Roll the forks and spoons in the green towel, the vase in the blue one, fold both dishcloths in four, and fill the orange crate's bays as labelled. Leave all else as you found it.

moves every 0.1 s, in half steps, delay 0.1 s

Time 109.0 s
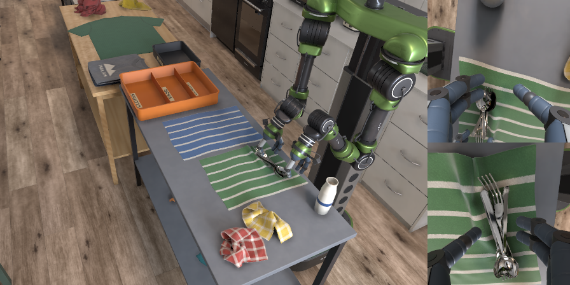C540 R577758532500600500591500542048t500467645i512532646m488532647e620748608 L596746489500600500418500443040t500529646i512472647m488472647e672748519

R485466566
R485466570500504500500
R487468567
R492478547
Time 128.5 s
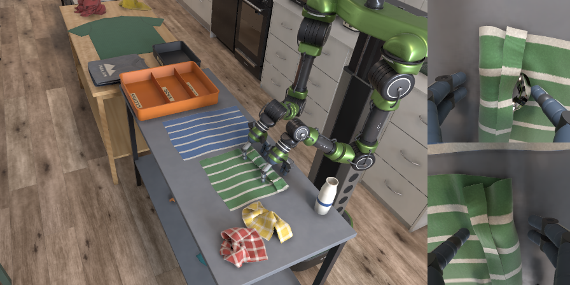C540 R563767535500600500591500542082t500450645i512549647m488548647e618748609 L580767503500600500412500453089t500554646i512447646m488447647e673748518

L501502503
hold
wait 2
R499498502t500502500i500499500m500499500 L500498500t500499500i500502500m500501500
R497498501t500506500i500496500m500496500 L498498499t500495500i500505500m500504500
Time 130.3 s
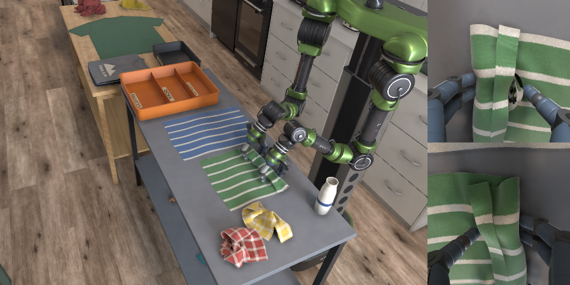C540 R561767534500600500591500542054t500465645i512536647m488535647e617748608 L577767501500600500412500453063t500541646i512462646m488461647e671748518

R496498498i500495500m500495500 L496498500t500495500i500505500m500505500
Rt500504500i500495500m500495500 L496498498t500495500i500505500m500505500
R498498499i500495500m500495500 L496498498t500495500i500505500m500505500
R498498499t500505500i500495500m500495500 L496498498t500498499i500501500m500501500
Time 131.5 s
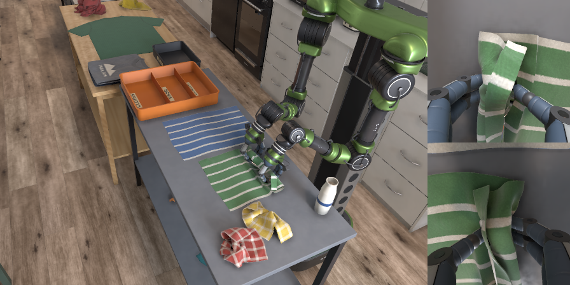C540 R559767533500600500591500542024t500480644i512520645m488522646e616747607 L575767500500600500412500453035t500526644i512475646m488473646e668748518

Ri500498500 Lt500496500i500504500m500505499
Lt500495499i500504499m500505499
Rt500503500i500498500 Lt500502501i500498501m500499500
Rt500501500i500499500m500498500 Lt500503502i500497501
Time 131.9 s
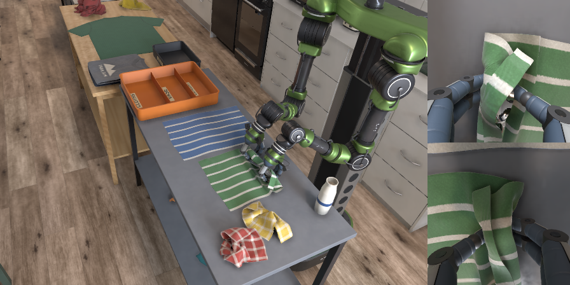C540 R559767533500600500591500542019t500482644i512519645m488519646e616747607 L575767500500600500412500453029t500523644i512478646m488476646e668748518

Lt500505502
Rt500499501i500501501m500500501
Rt500498501
hold
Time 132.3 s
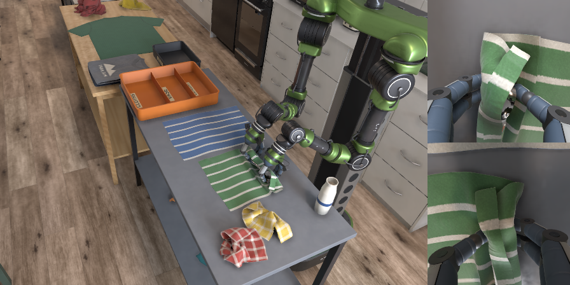C540 R559767533500600500591500542019t500483644i512519646m488518646e616747607 L575767500500600500412500453036t500528646i512475647m488475646e668748518

hold
Lt500500499
Lt500499499
hold
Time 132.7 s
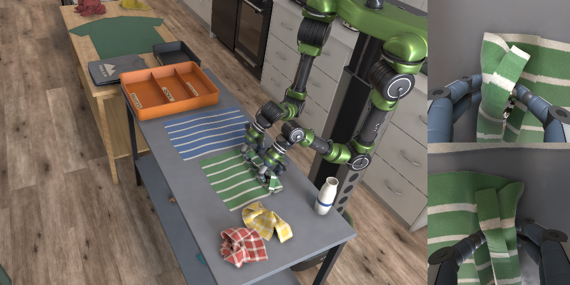C540 R559767533500600500591500542021t500481645i512519647m488518646e616747607 L575767500500600500412500453036t500528646i512475647m488474646e668748518

Lt500499500
Lt500499500
Rt500499501 Lt500501500i500498500m500498500
Rt500497501i500502500m500502500 Lt500502500
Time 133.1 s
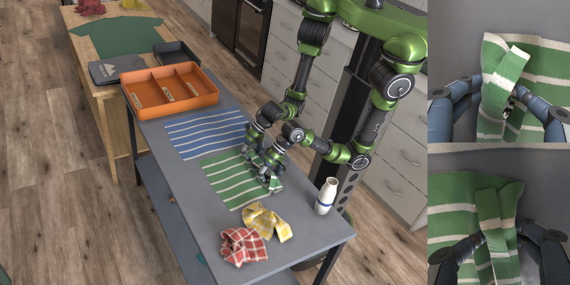C540 R559767533500600500591500542021t500481645i512519647m488518646e616747607 L575767500500600500412500453036t500527646i512475647m488474646e668748518

Rt500495500i500504500m500504500
Rt500495500i500504500m500505500
hold
hold
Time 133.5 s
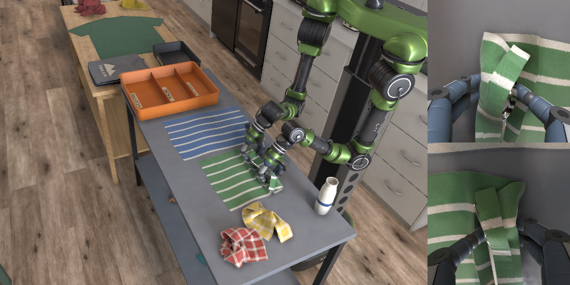C540 R559767533500600500591500542029t500476645i512523647m488522647e616747607 L575767500500600500412500453039t500529646i512473647m488472646e668748518

Rt500497500i500503500m500503500 Lt500503500i500497500m500498500
hold
Lt500503500m500498500
hold
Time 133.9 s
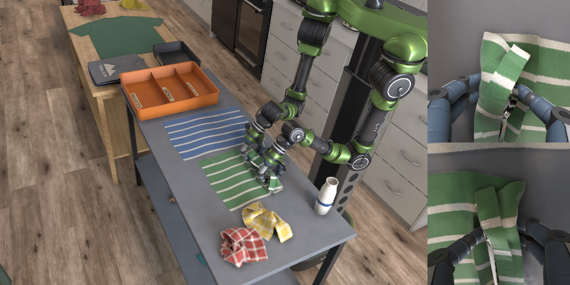C540 R559767533500600500591500542035t500474645i512525647m488525647e616747607 L575767500500600500412500453044t500532646i512471647m488471646e668748518

Rt500497500i500503500m500503500 Lt500503500i500497500m500497500
L503498503t500503500
hold
hold
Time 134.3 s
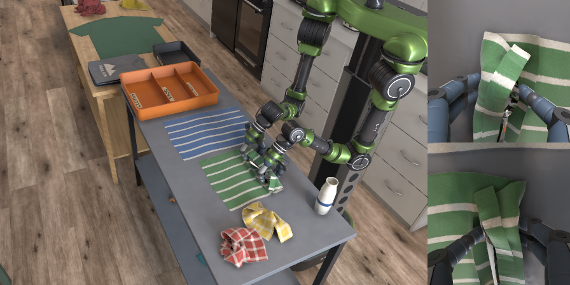C540 R559767533500600500591500542040t500471645i512528647m488528647e616747607 L575767501500600500412500453049t500535646i512468647m488469646e668748518

R504498502t500497500i500503500m500503500 Lt500503500i500497500m500497500
hold
Rt500498500 Lt500501500
Lt500499500
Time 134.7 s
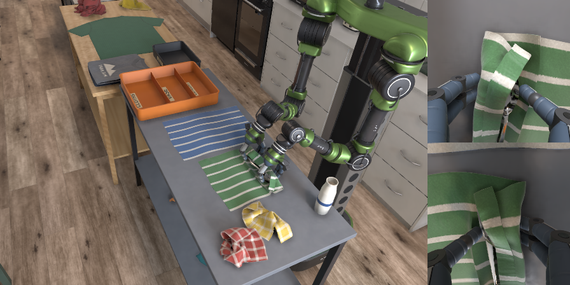C540 R559767533500600500591500542045t500468645i512530647m488530647e617747607 L575767501500600500412500453054t500537645i512466647m488466646e668748518

Rt500497500i500503500m500503500 L502498501t500501500i500497500m500497500
hold
Rt500498500
hold
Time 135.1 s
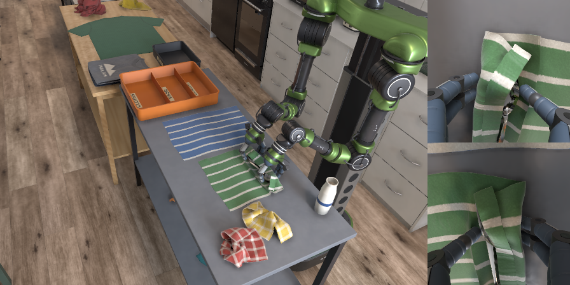C540 R559767533500600500591500542050t500466645i512533647m488533647e617747607 L575767501500600500412500453058t500538645i512463647m488464646e668748518

Rt500497500i500503500m500503500 Lt500503500i500497500m500497500
Lm500497500
hold
hold
hold
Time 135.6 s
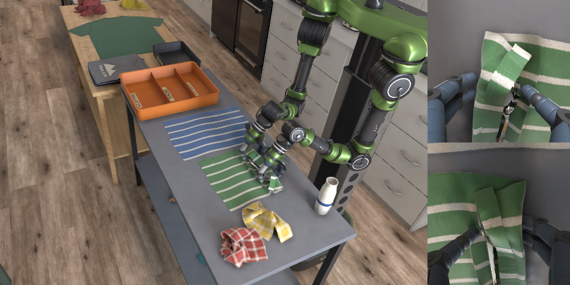C540 R559767533500600500591500542055t500464645i512535647m488535647e617747607 L575767501500600500412500453062t500540645i512461647m488461646e668748518

hold
hold
hold
R502488501 L504488502
R502478501 L504478502
